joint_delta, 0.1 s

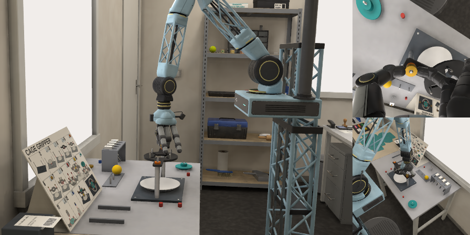R joints -3 38 8 132 -25 12 -75, 519 78 157, 0 0 -100, -32 95 0, 22, tips 0 -24 157, 30 126 155, 0 21 159, -30 125 157. Torso joints 651. Base. Camera 515 1873 574, -3 -99 -15, -100 2 3

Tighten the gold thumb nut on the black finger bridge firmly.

R471498465500607493643485t500515492i500499501m500475485r500500500 B500500500
